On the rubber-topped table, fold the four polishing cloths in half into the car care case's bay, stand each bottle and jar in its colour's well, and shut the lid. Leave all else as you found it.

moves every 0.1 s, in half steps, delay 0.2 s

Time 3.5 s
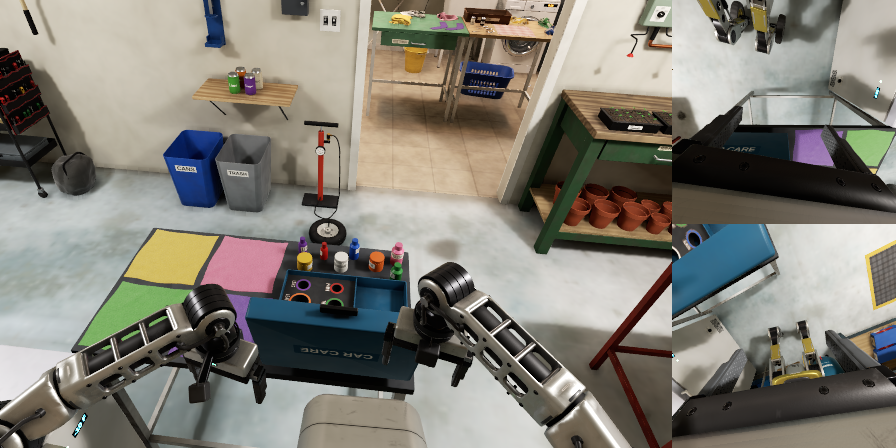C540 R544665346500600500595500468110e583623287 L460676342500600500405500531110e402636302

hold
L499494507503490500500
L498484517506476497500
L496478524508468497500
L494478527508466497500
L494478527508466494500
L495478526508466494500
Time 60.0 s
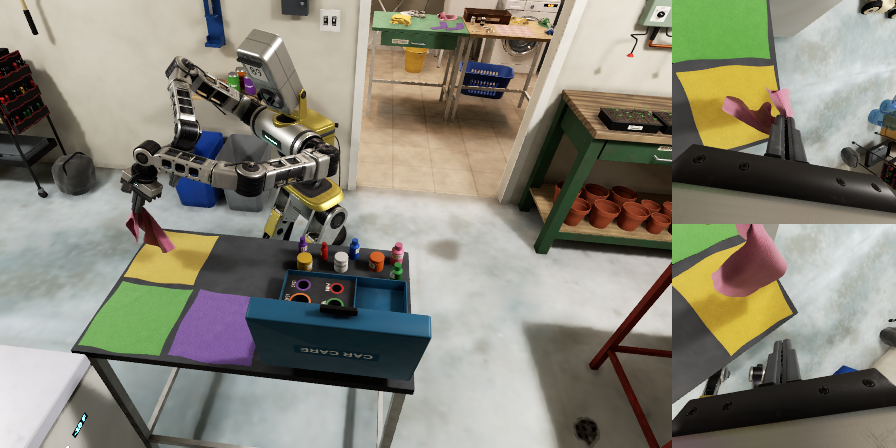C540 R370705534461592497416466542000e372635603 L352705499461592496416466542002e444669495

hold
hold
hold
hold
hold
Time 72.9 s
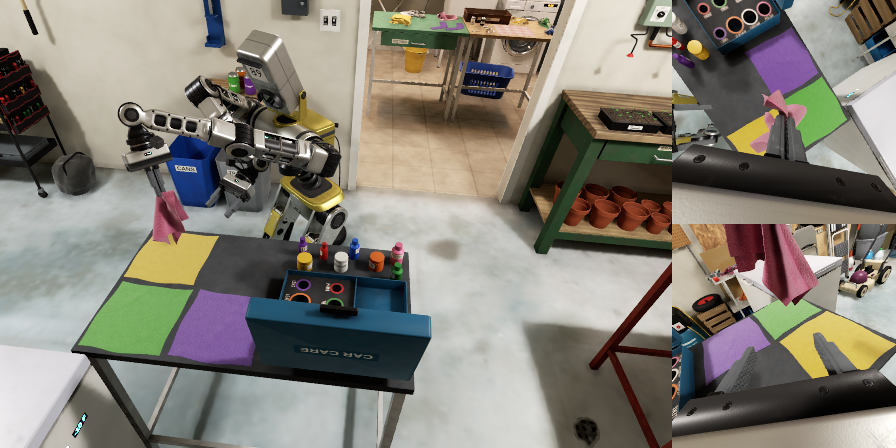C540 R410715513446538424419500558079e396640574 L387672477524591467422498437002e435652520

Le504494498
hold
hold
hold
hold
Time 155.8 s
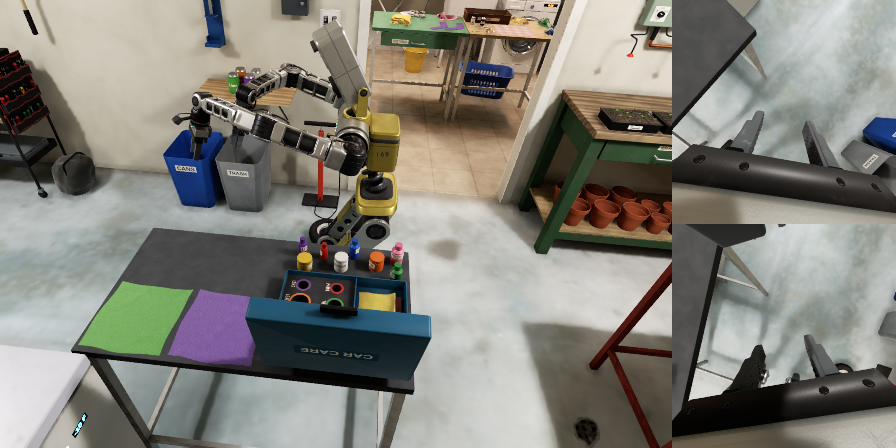C540 R408709607472595487457500591055e457663678 L373709590472595487458500591055e448661558

R499502499 L497502497 B519501538
L500500497 B523501546
R500500497 L501500496500498500500 B526501554
R500500497 B529501561
R500502497500498500500 B532502567
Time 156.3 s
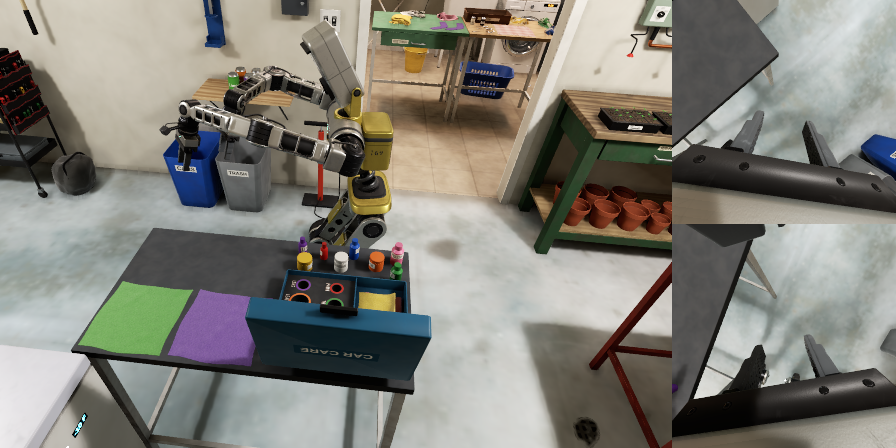C540 R399710589474595483446500584055e440663668 L366709568474595483446500584055e446660548

B534502572
B536503576
B538503579
L500500497 B539503581
L500502497 B539503582
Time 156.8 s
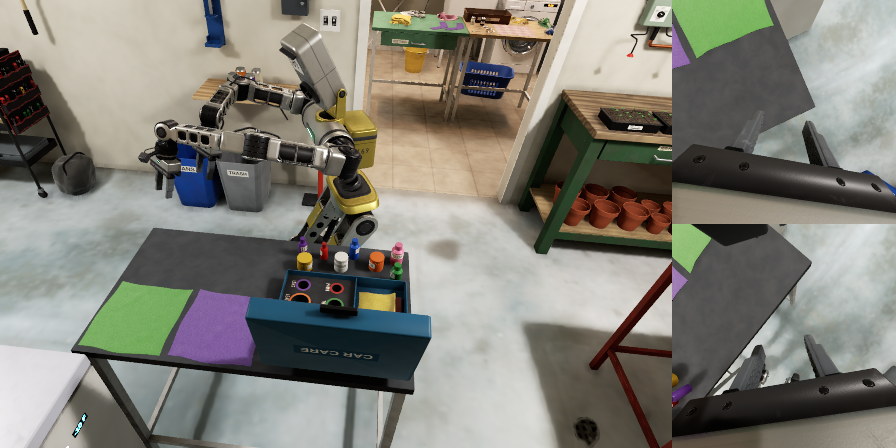C540 R389710553480595477425500566055e409663641 L363709524480595477425500566055e445660526

B539503582
B538503581
B537503579
B536502575
B534502570
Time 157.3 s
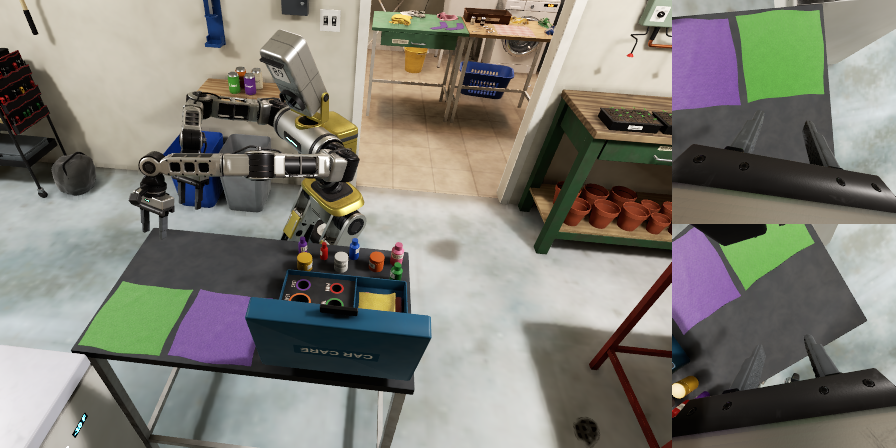C540 R390710509488595472409500541055e383663599 L374710473488595472409500541055e451660500

B531502565
B528502559
L500498503 B524501552
R499498501 B521501544
B517501535
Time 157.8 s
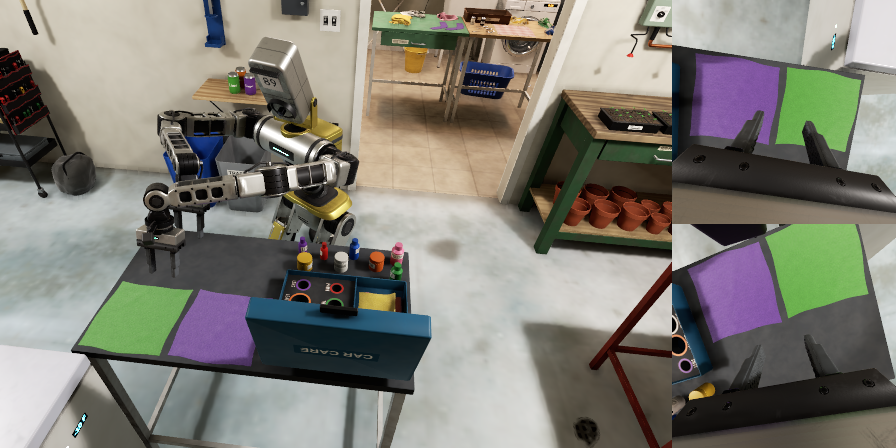C540 R400710475495595470401500517055e371663559 L394710437495595470401500517055e462660481

B512500526
L499500501 B508500517
R499498504500502500500 L497498503 B504500508
hold
R499500501
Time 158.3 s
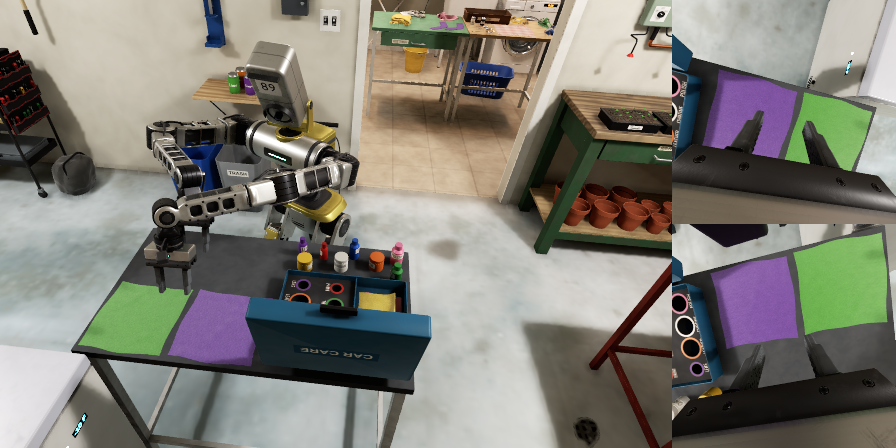C540 R407710462498595469400500507055e369663540 L404710423498595469400500507055e469660474

hold
hold
hold
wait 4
R504506498 L504506498
R511516497 L508516497
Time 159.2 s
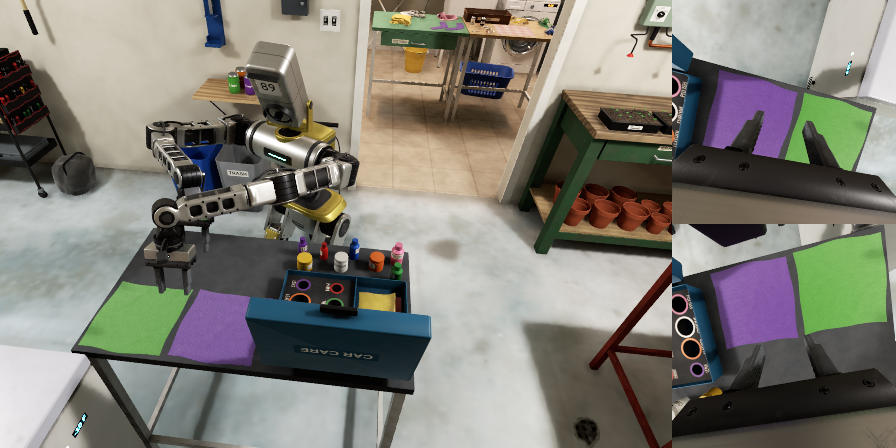C540 R407710462498595469400500507055e368663540 L404710423498595469400500506055e469661474

R521528492503500500500 L515528492503500500500
R527540489 L521540489
R534552485504502498500 L526552487506502500500
R538558483506502500500 L531560485
R543566483 L535566483506502500500
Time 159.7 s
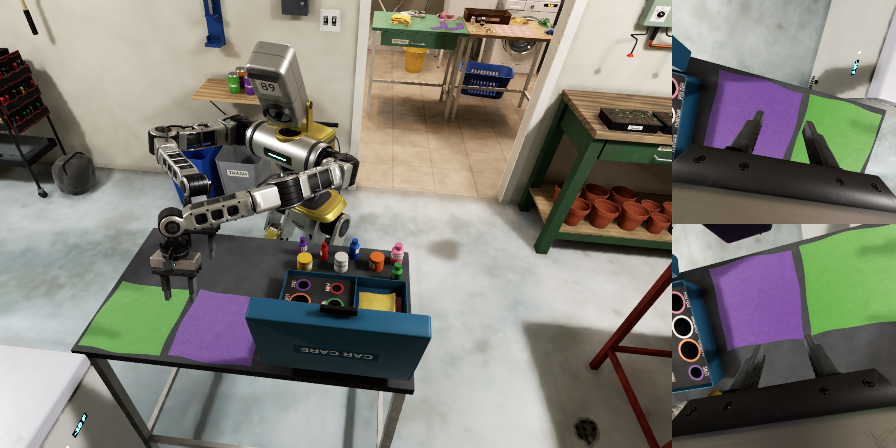C540 R411717460498596471400500508055e371665537 L408716421498596471400500507055e472662471

R543570483503502500500 L535570483506502500500
R541572483504502498500 L534572485
R539572485506500500497 L532572486503502500500
R536568485504500501497 L529568486504502501500
R531564488503502500500 L525566488
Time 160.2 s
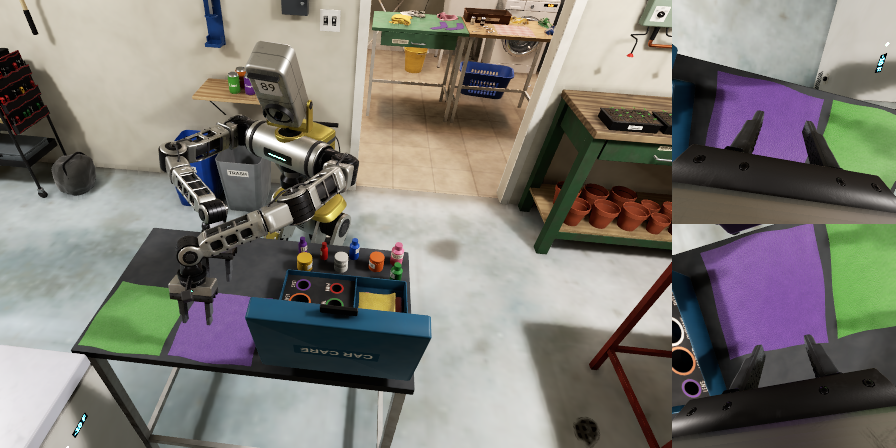C540 R422735456498597475400500509054e380674528 L417735417498597475400500508055e480669464

R522558491 L517558491503500500500
R515552495 L510552495
R507544498 L504544498
R501538499 L503538500
R500530500 L500530500
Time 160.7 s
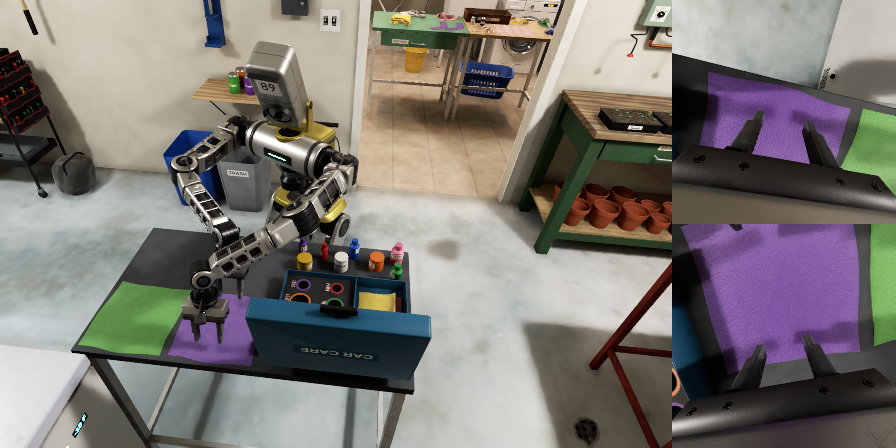C540 R429751453498597477400500510052e388683523 L422751415498597478400500509055e483677462

R499526501 L500526500
R499520501 L500520500
R500516500 L500516500
R500510500 L500510500
R500506500 L500506500
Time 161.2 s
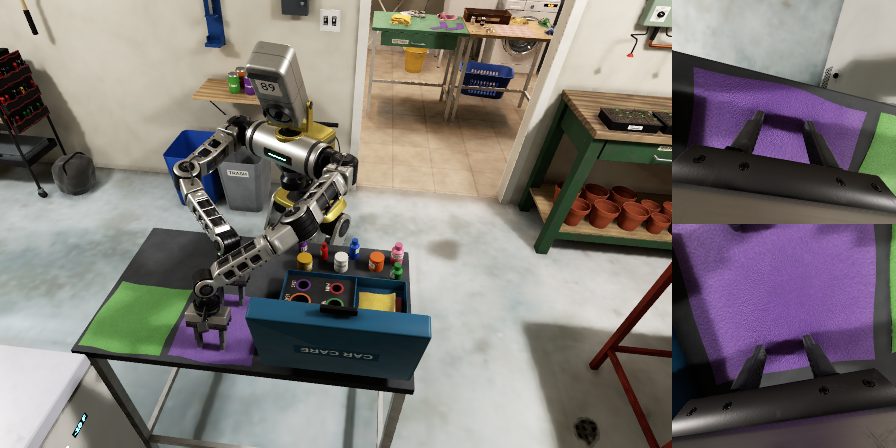C540 R429758453498597477400500510052e389687523 L422758415498597478400500509055e482682462

L500506500501500499497
hold
hold
hold
hold
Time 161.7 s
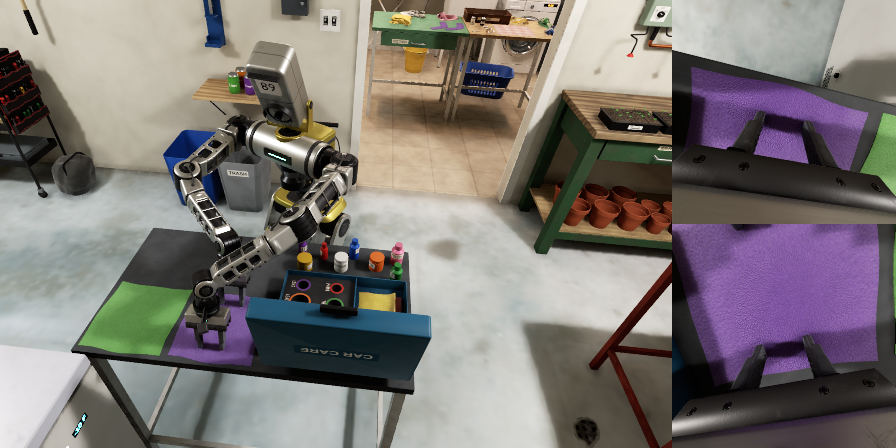C540 R429759453498597477400500510052e389688523 L422759415498597478400500509052e481683462

hold
R500504500503500500490 L500506500500500500490
R500504500503500500490 L500506500500500500490
R500504500500500500500
hold
R500504500500500500490 L500506500500500500490
R500504500500500500490 L500506500500500500490
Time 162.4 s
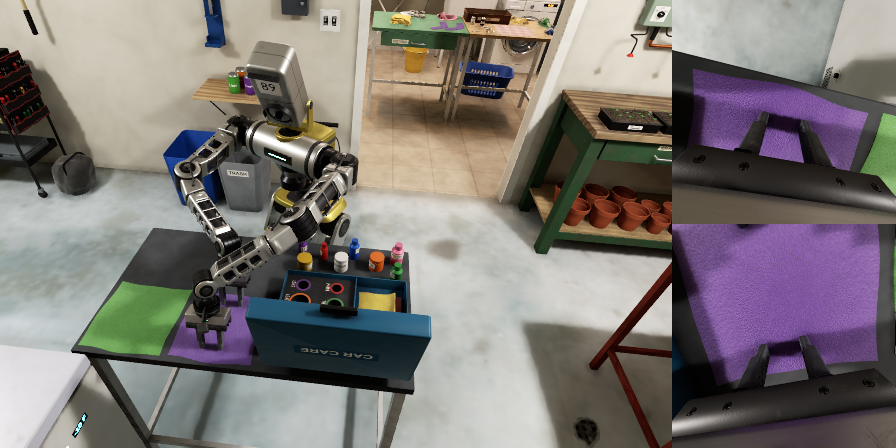C540 R429759453498597477400500510043e389688523 L422759415498597478400500509043e482683462

L500506500500500500503
R499504499500500500504
R499504499503500500494 L500506500500500500490
R500504500503500500490 L501506501501500499490
R500504500500500500490
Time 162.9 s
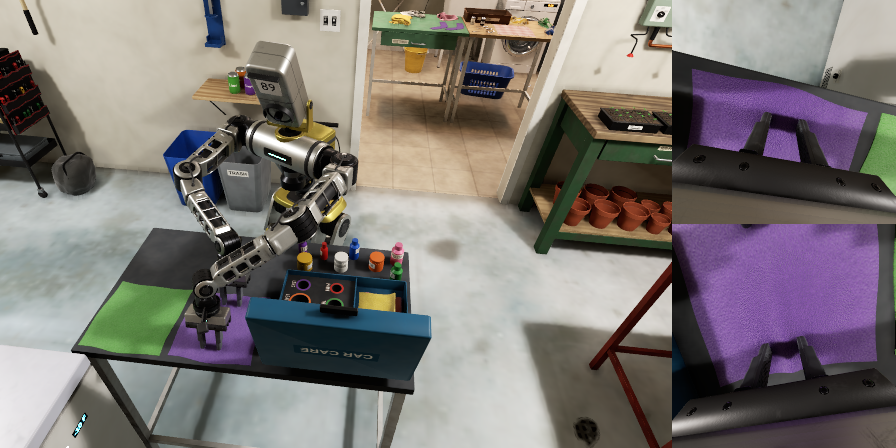C540 R429759453498597477400500510037e389688523 L421759415498597477400500509036e482683462

R500504500500500500490 L500506500500500500503
R500504500500500500500
hold
hold
R500504500500500500490 L500506500501500499490
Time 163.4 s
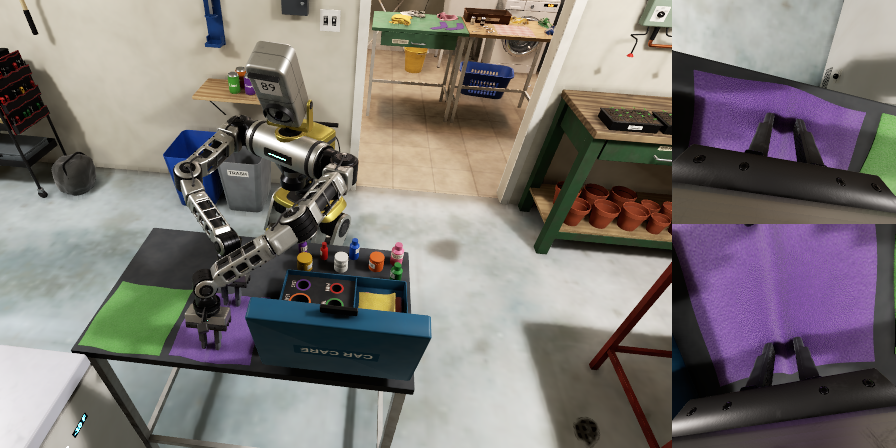C540 R429759453498597477400500510027e389688523 L422759415498597477400500509029e482683462

R500504500500500500490 L500506500501500499490
R500504500500500500503 L500506500501500501490
hold
hold
hold
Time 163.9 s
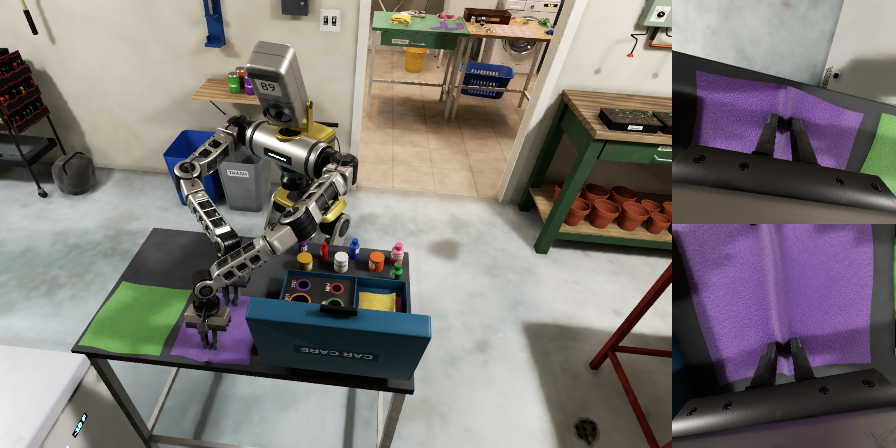C540 R429759453498597477400500510020e389688523 L421759415497597478400499509019e481683462

R500504500501500499490 L501506501501500499490
R500504500500500500490 L501506501501500499490
L500506500500502500504
hold
R500504500503500500500 L500506500500500500500
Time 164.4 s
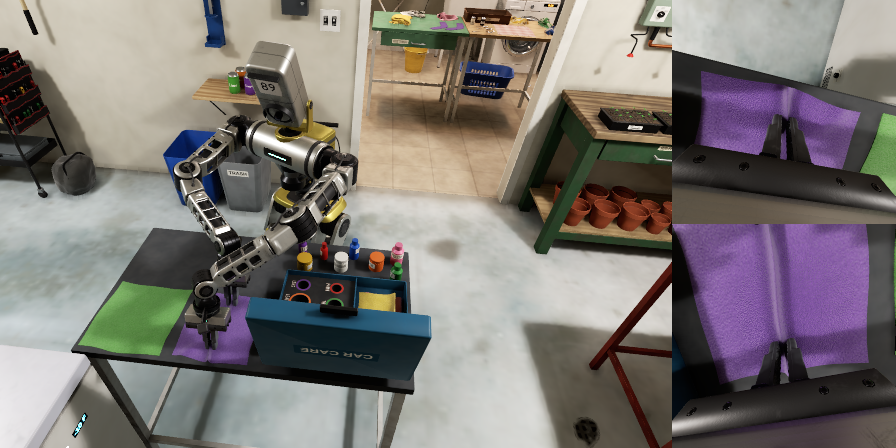C540 R429759453498597477400500510011e389688523 L422759415498597478400500509009e481683462

hold
R500504500500500500503
hold
R500504500500500500494 L501506501501500499494
R500504500501500499493 L501506501501500499494
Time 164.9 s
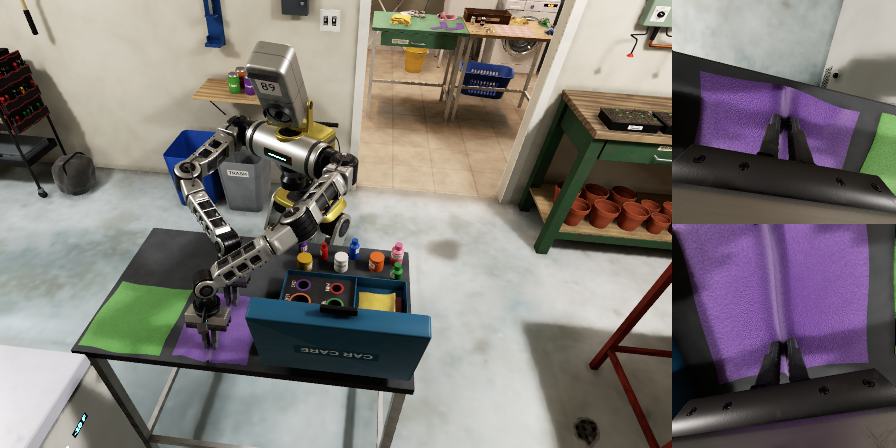C540 R429759453498597477400500510013e389688523 L421759415497597477400500509012e482683462

R500504500501500499493 L500506500500500500500
R500504500500500500495 L500506500500500500495
hold
R500504500
hold
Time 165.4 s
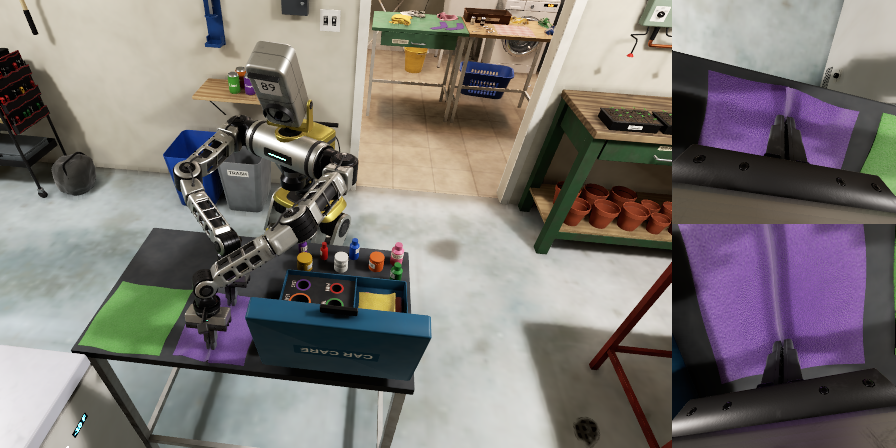C540 R429759453498597477400500510002e389688523 L422759415498597477400500509002e482683462

hold
R500498500 L500500500
R500492500 L500494500
R500482500 L500482500
R500470500 L500470500
R500462500 L500462500
R499458499 L501458501
R500454500 L500452500
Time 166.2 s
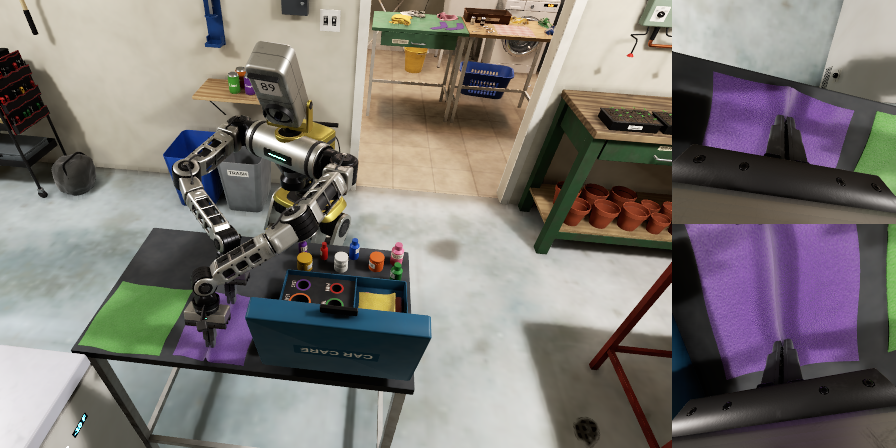C540 R429755453498597477400500510002e388686523 L422755415498597478400500509002e482680462

R500452500 L500452500
R500452500 L499452501
R500452500 L499452501
R497450500501500501500 L499450501
R494448500 L497448500500500503500
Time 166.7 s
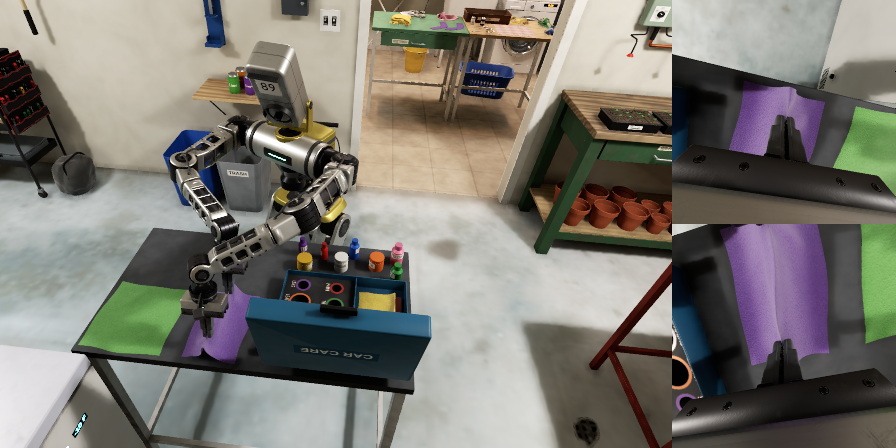C540 R429743453498597477400500510002e387679523 L422743415498597478400500509002e484674462

R490446502500498503500 L493446502500498503500
R485444505500498506500 L490444502500498503500
R482446505500498506500 L484446502500498506500
R479450505500498506500 L484450502500498508500e496472507
R475456504500496508500 L482456502500496508500e497478509
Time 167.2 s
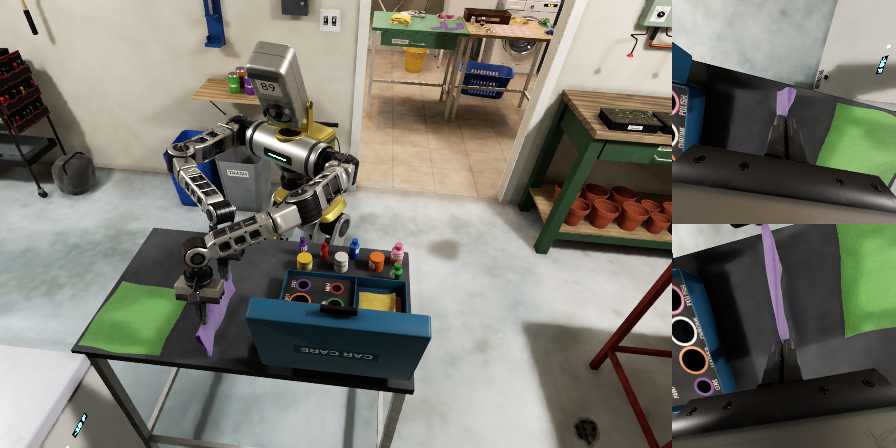C540 R427729454496597478400498509002e387672524 L420729415496597478400498509002e485667462

R468460505500496511500 L477460503499496510500e495484506
R459464505500494514500 L472464506500494511500
R451464508502494516500 L465464508502494516500
R447464510503494517500 L461464510502494518500
R444466510502494518500 L459466508501492520500
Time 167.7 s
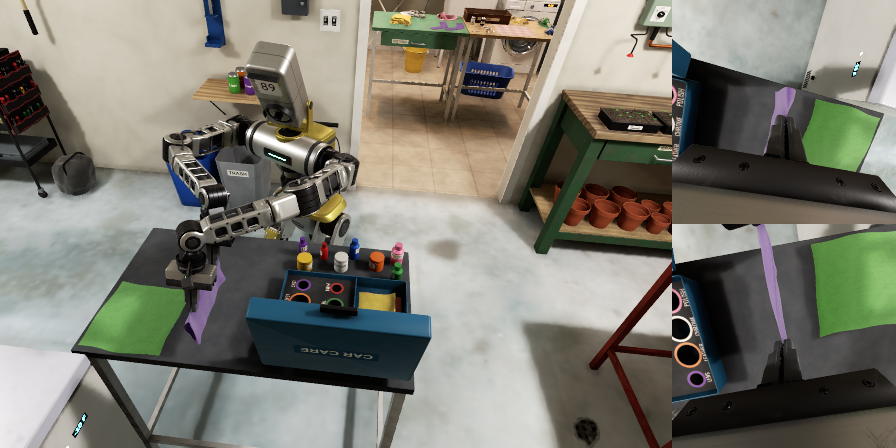C540 R419717455488597477401489505002e384665527 L415717416489597477401489505002e484662464

R445470509502492518500 L459468508502492518500
R446472507500492517500 L462472508500494517500
R451476508502494516500 L465478508500494514500
R458480507500496514500 L472480506502494513500
R469486504502496510500 L479486505502496510500
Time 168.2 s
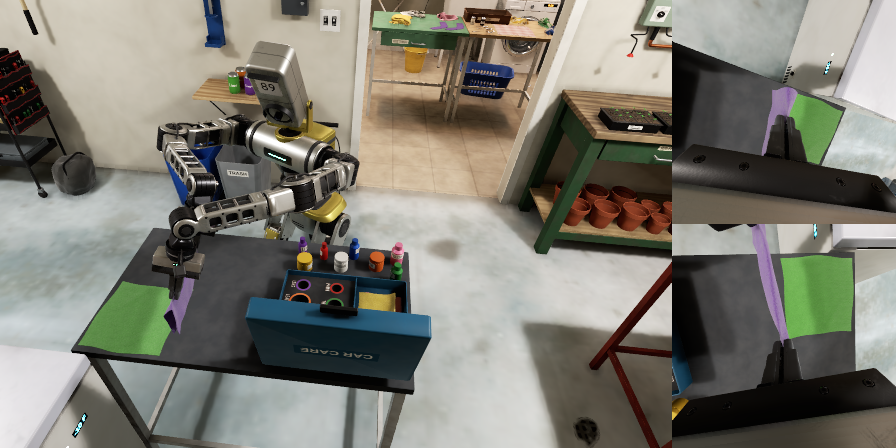C540 R404708457475594478404474498002e380659531 L404708419474594478404473499002e481660466

R480492503502498507500 L486492503500498508500
hold
hold
R500500500 L500500500
R500500500500498500500
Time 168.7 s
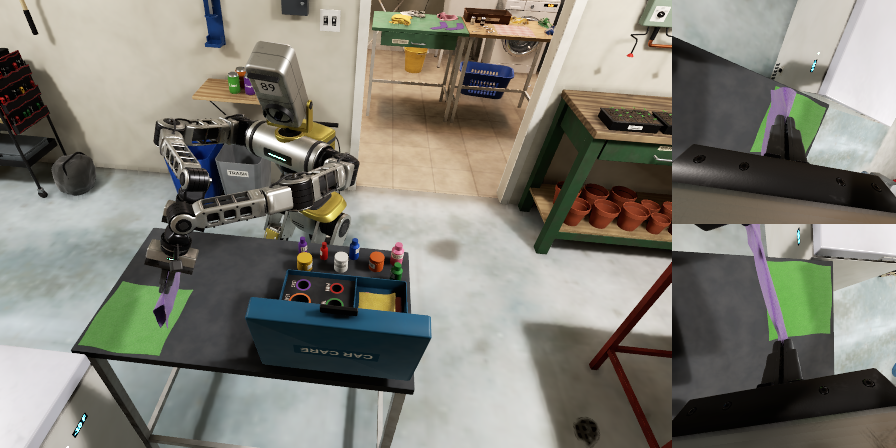C540 R397705459467592478406466496002e379656533 L399705420467592477406465495002e480659467

hold
hold
hold
hold
hold
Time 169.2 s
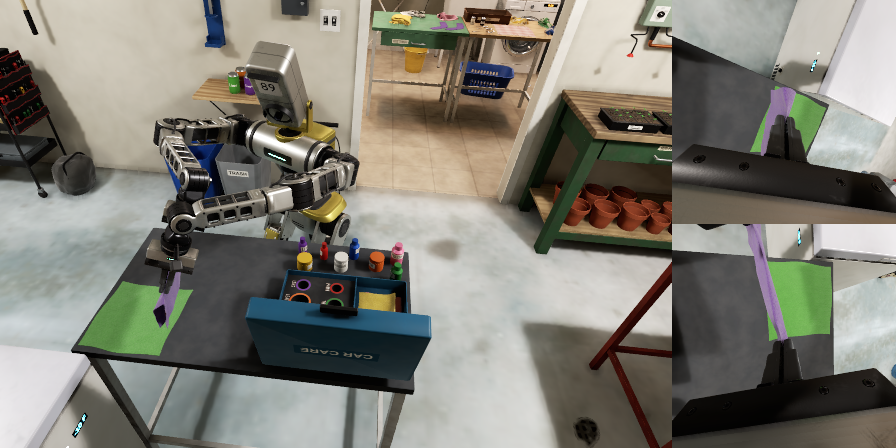C540 R397705459468592477406466495002e378656533 L399705420467592477406465495002e480659467

hold
hold
hold
B497500495
B493500487
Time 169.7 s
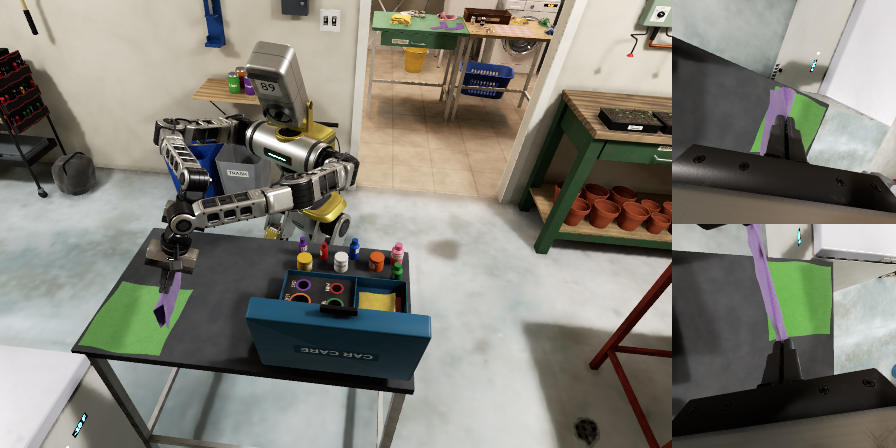C540 R397705459468592477406466495002e378656533 L399705420467592477406466495002e480659467

B488500478
R499498501 L497498503 B483500469
B478501460
B473502452
R500500503 B470502444
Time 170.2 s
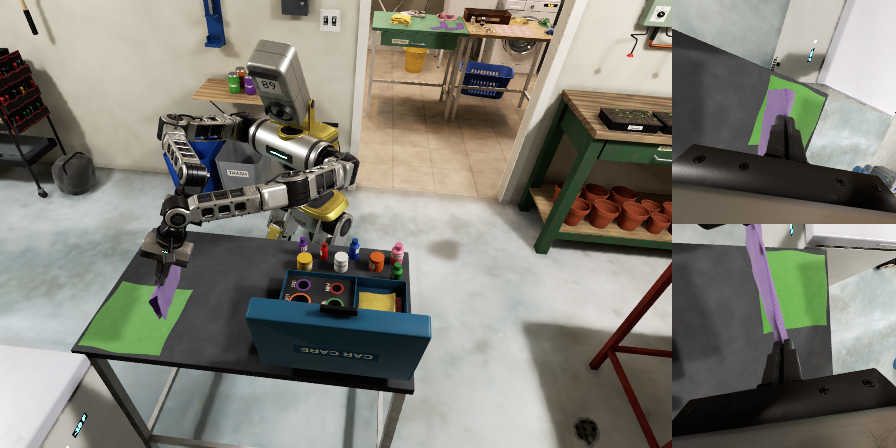C540 R393705467466592480406466500002e379656543 L393705428466592479406466501002e477659470

B466502438
R499500501500502500500 L497500503 B463502432
B460502428
R501498501 B459503424
B457503420
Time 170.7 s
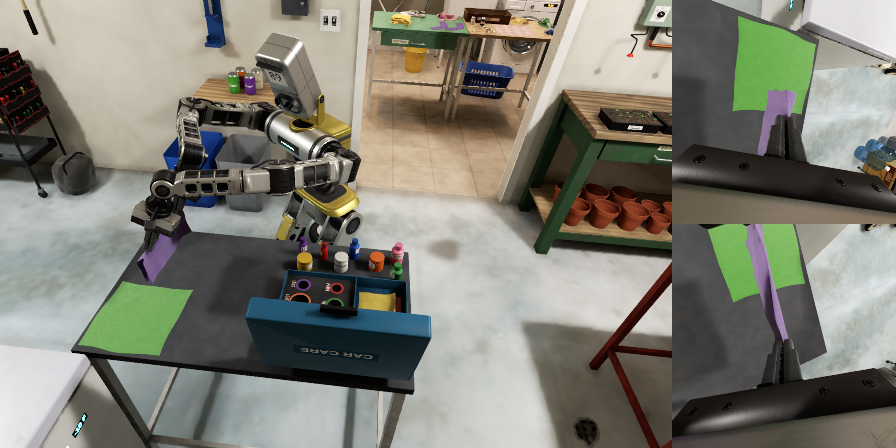C540 R383705500463592487408466521002e386657577 L374705462463592487408466521002e465660485

B456504418
B455503418
B456503418
R500500500 B456503419
B458504422
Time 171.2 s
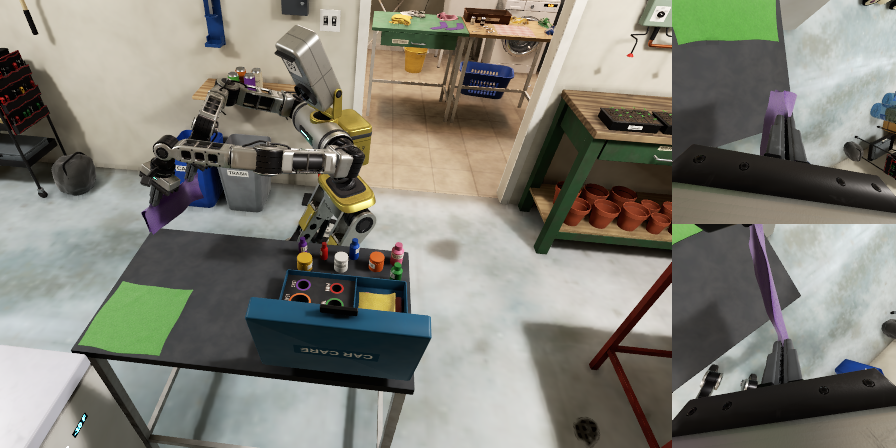C540 R382705547461592499419466547002e407656620 L362705514460592499419466547002e456660509

B459503426
B462503430
B465502435
B468502441
R500500497 B472501448
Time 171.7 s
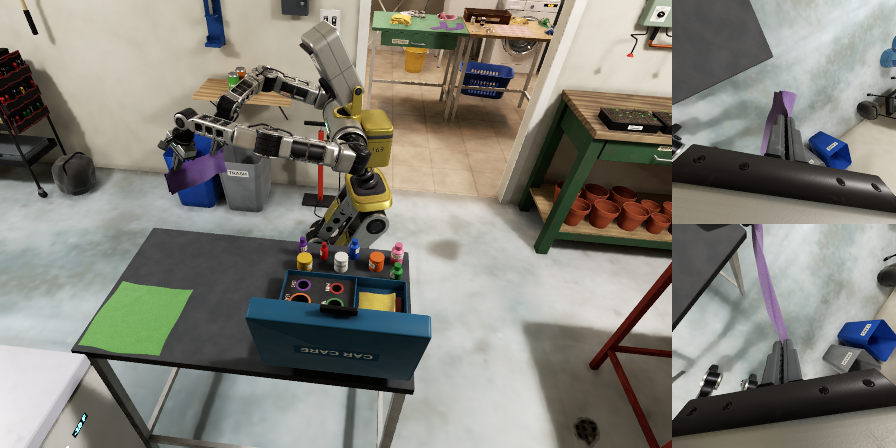C540 R394705591462592510435466568002e438656654 L366705565462592510435466568002e454660533

L500500497 B476501456
B481501464
B486500473
R499500499 L499500499 B490500482
R497502497 L498500496 B495500491
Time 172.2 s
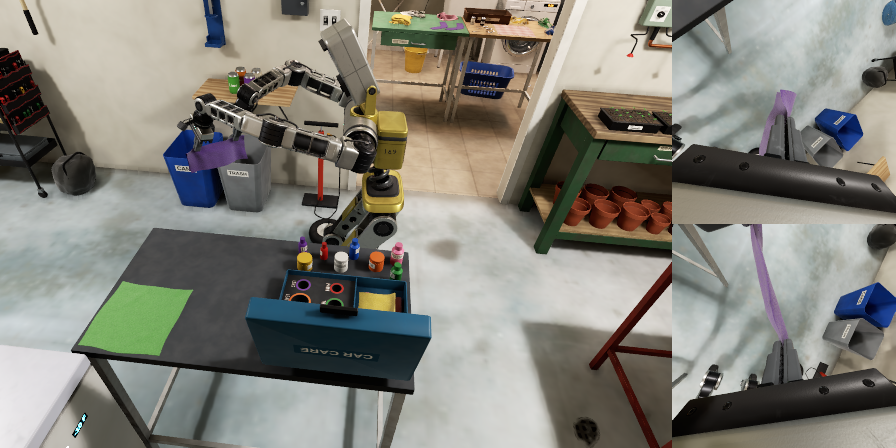C540 R408704617464592517449466579002e463656670 L375705596464592517449466579002e456659548

B495500498
B489500501
L501500501 B478500500
B466500500
B456500500
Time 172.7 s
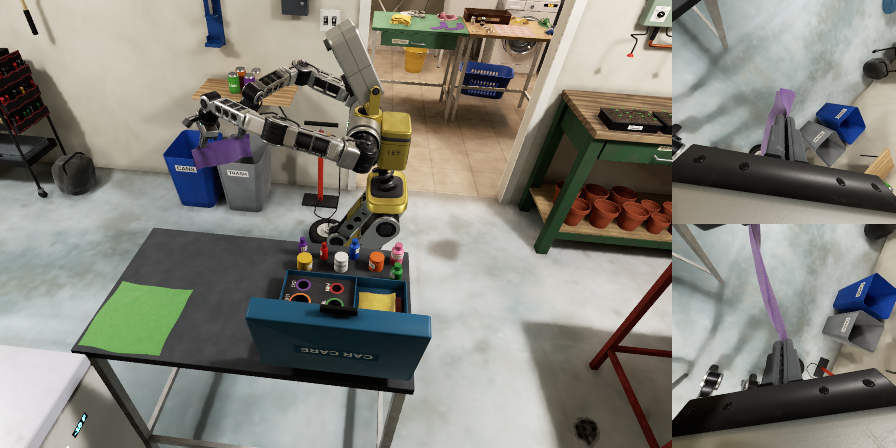C540 R412705620465592518452466581002e470657671 L379705600465592518451466580002e459659550

B448500500
R503498500 B442500499
B437500499
B434500500
B432500500
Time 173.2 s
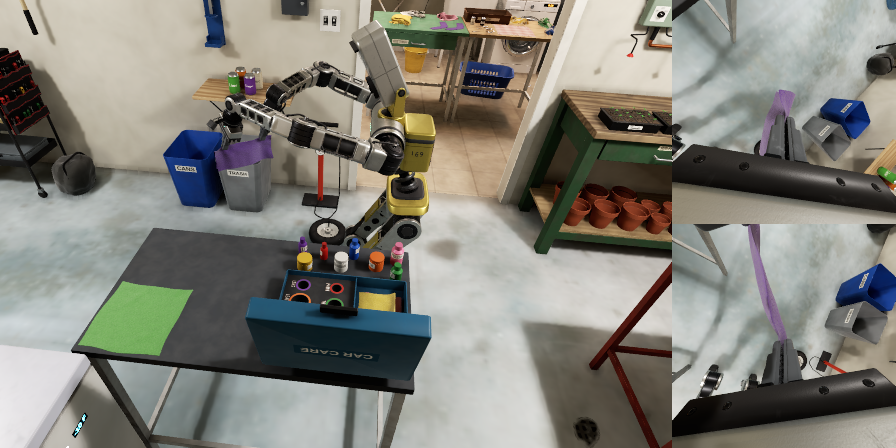C540 R436705618465592518452466581002e494657670 L403705598465592518452465580002e483659548

B432500500
B435500499
B439500500
B444500500
B451500500
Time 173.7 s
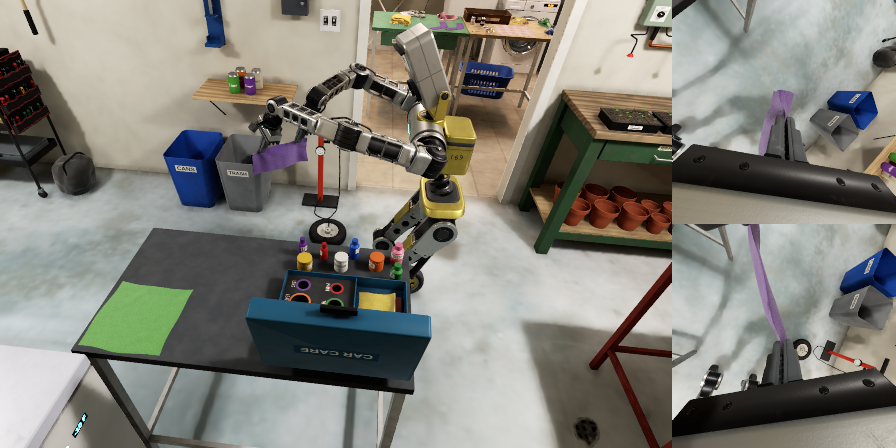C540 R472704615465592518452466581002e530656667 L439704595465592518452465581002e518659545

B459500499
B469500500
B479500500
B490500500
hold
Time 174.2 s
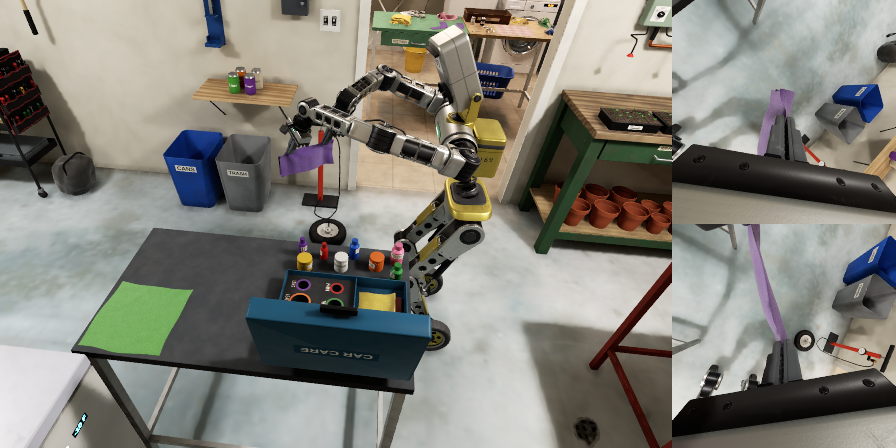C540 R497704613465592518452466581002e555656664 L464704593465592518452465581002e543659543

hold
hold
hold
hold
B500500503
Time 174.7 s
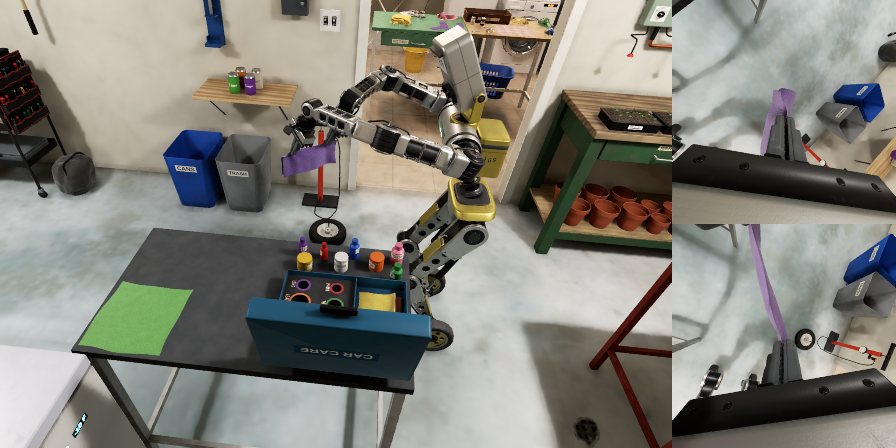C540 R499705613465592518452466581002e557656664 L466705593465592518452465581002e545659543

B500500510
B500500519
L500500497 B500500530
B500500539
R500500497 L500500497 B500500548
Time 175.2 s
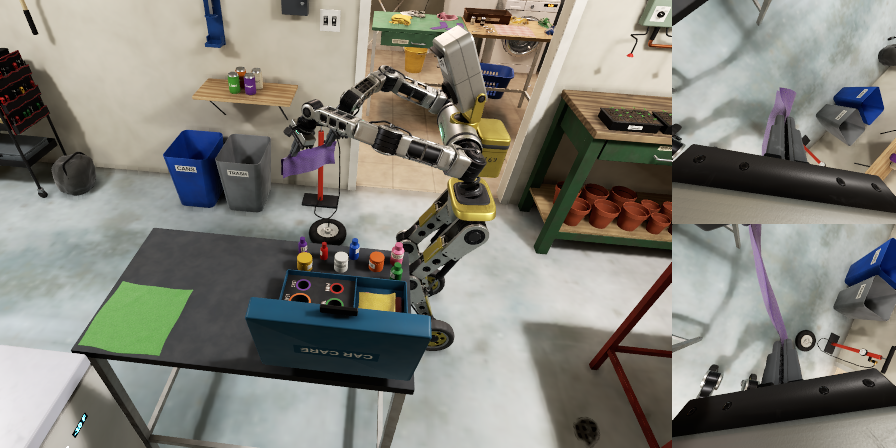C540 R499705609465592517450466579002e555656662 L466705589464592517450466579002e547659541

L500500497 B500500556
B500500563
L500500497 B500500568
B500500573
R500500497 L501500499 B500500578
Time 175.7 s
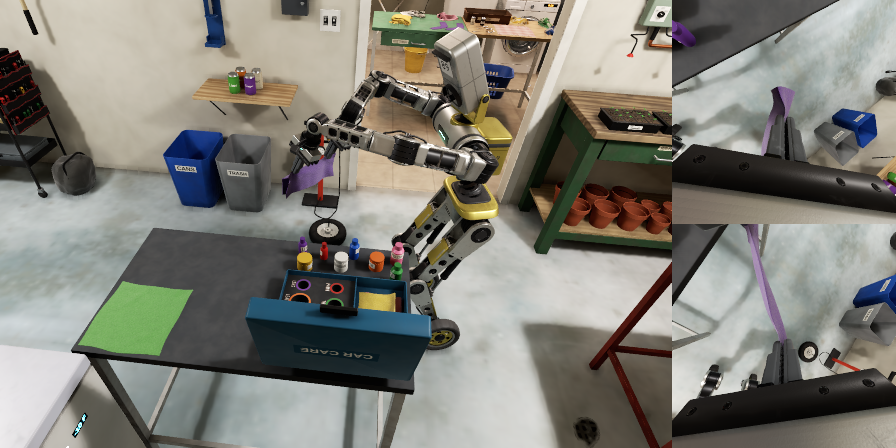C540 R499705584462592510436466569002e545656646 L471705557462592510436465568002e559659525

L501500499500498500500 B500500580
R501500499500498500500 B500500581
B500500581
B500500580
B500500577
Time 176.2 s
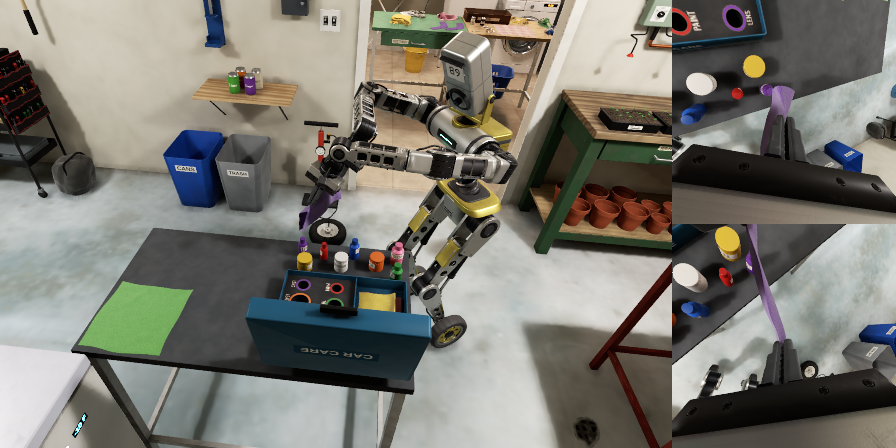C540 R509705545461592499419466547002e535657618 L490705512460592499419465547002e584659506

B500500574
B500500569
B500500563
R499500501 L499500501 B500500556
B500500548
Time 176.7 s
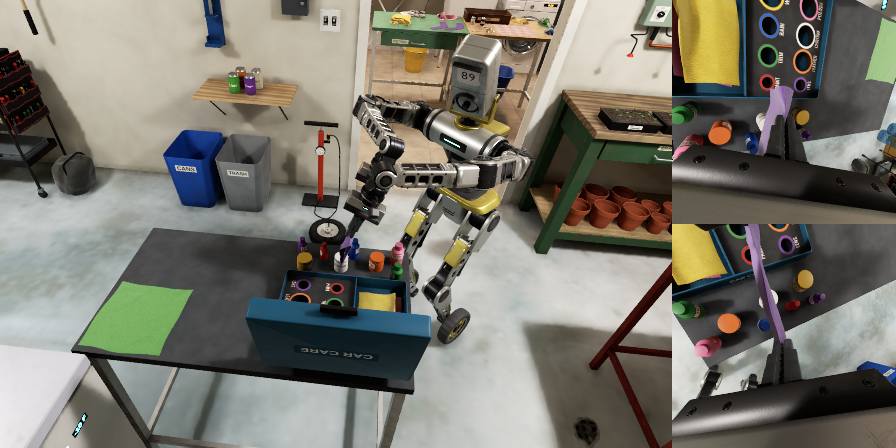C540 R529705512463592488409466522002e533657589 L520705475462592488409465522002e612659496

B500500539
R499500501 L499500501 B500500530
B500500520
B500500510
R497500503 L496500502 B505500503
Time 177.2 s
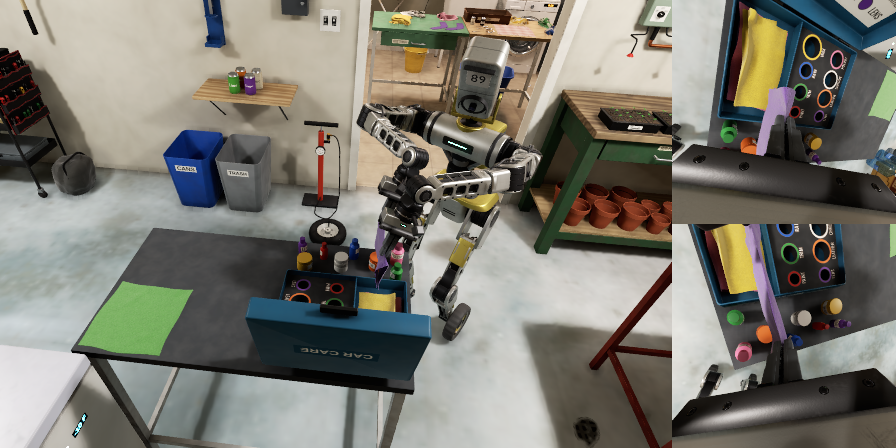C540 R545705496465592482406466506002e536657573 L543705458465592481406465506002e629659494

B517500500
B533500500
L498504496 B546500501
B553500502
B552500502
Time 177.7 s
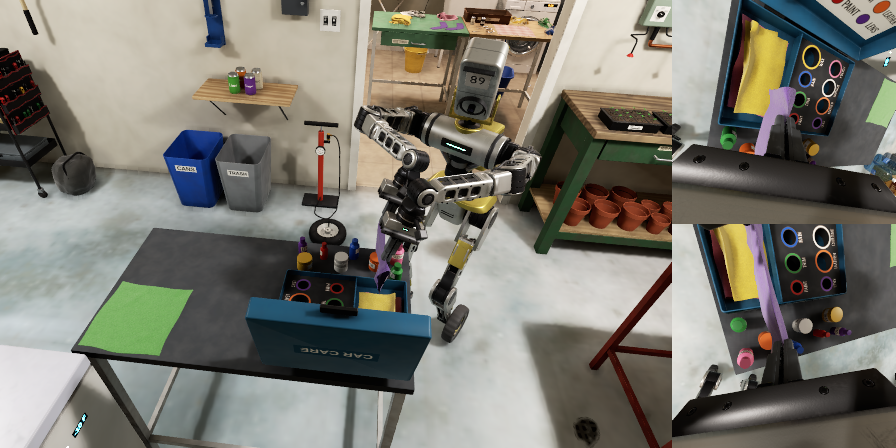C540 R543704490465592481406466505002e532656566 L541704451465592480406465504002e626659489

B544500501
L501498501500502500500 B531500500
B515500500
hold
hold
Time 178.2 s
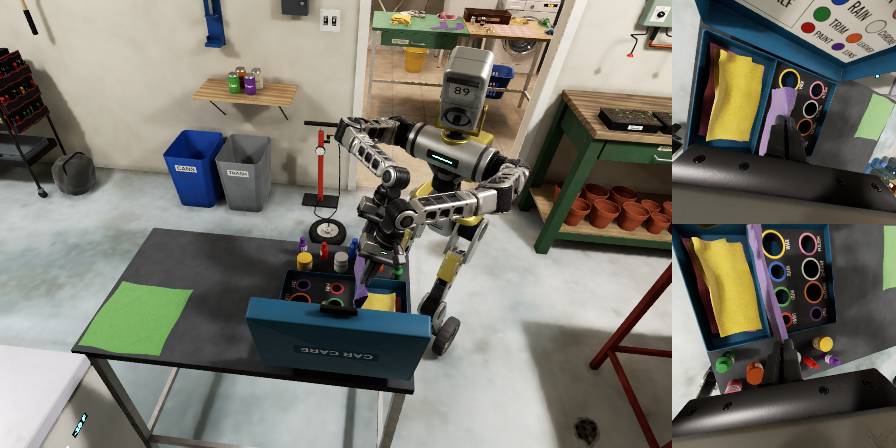C540 R527705470466592481406466504002e517657546 L525705431465592481406466504002e611659470

hold
R499500499500502500500 L499502499
hold
hold
hold
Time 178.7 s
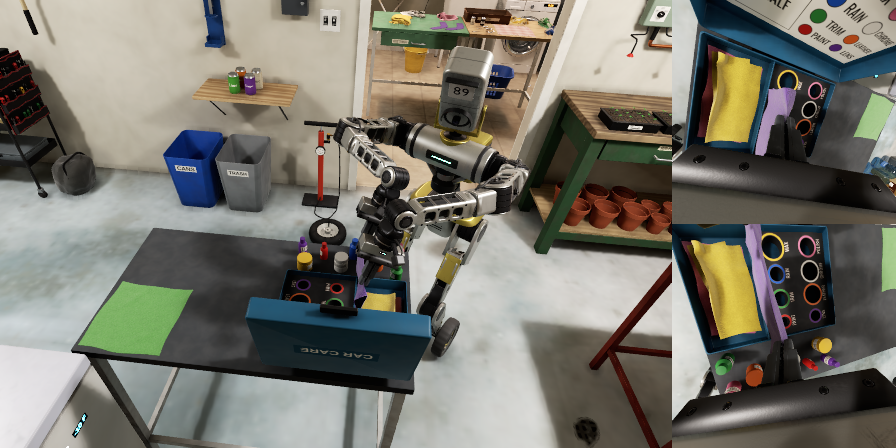C540 R527705470466592481406466505002e516656546 L525705431465592481406465505002e611659469

hold
hold
hold
hold
hold
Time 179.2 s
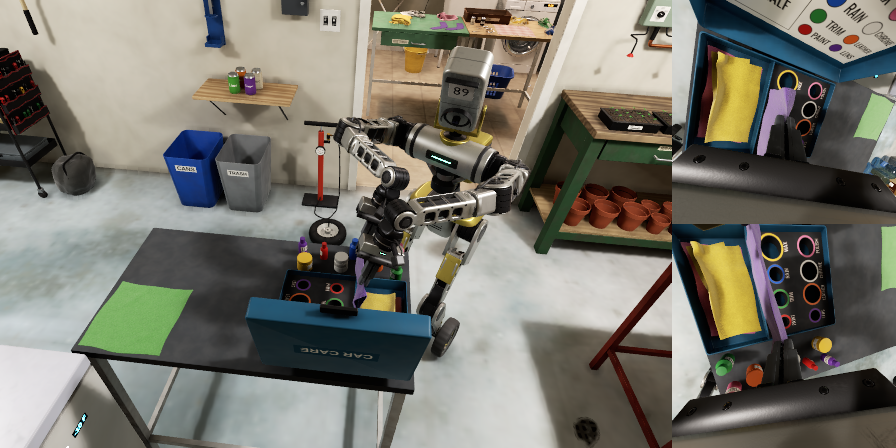C540 R527705469465592481406466505002e516656546 L525705431465592481406465505002e611659469

R497502497499500501500 L496502499499500501500
R491506495494500503500 L491506495494500503500
R486512492492498506500 L484512491492498506500
R481516488490498507500 L476516488490498507500
R480520484487496507500 L473520485487498507500
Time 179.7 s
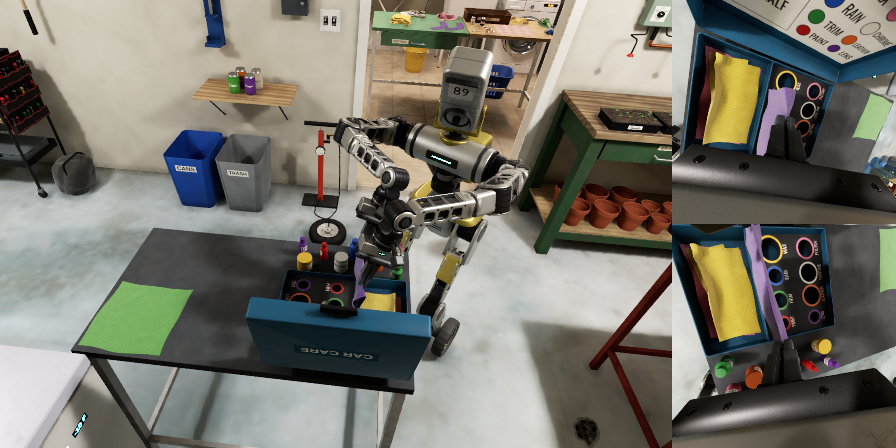C540 R526705469464591480407465506002e516657546 L524705430464591479407465505002e611660469

R475524482486496509500 L471522484486496509500
R475526482486496509500 L471526484486496509500
R480526484487496507500 L474528484487498507500
R484528485490498507500 L481528482489498506500
R488528486493498504500 L487530485493498504500
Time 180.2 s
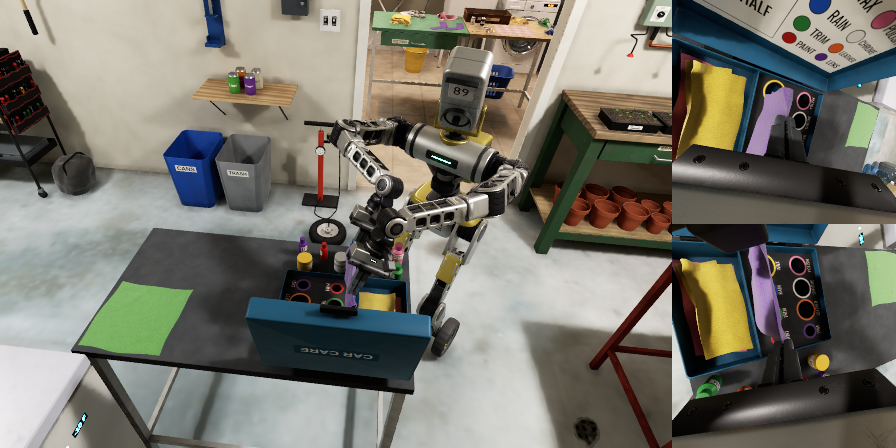C540 R520711465459585468409459507002e513660547 L517711427459585469409459507002e607663470

R495532487496498502500 L494532489494498503500
R500534492497498500500 L501536490
R505538491 L505538491
R508542491497500500500 L508540491500498500500
R510540493 L508540491
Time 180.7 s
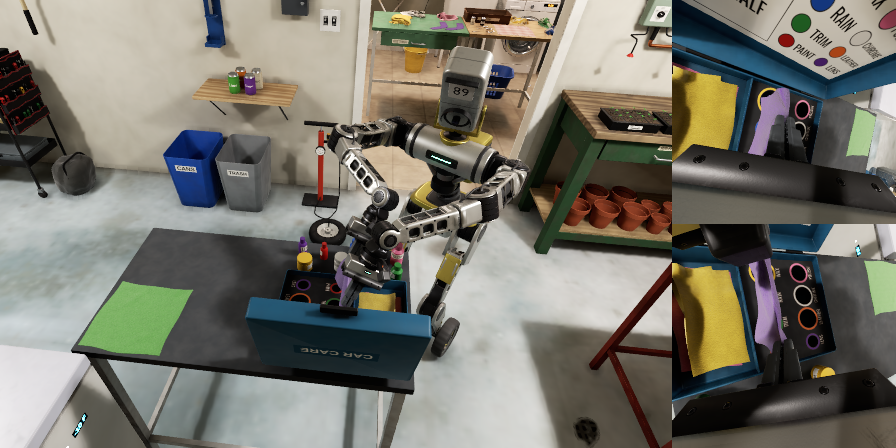C540 R518719461457582463410456508002e512664547 L514719423456582463411456509002e605668470

R513536495 L510538493
R515532495 L515532495
R518528495501500499500 L521528495
R525524496503500497500 L525522494501502499500
R531520496504502496500 L531522493504502496500
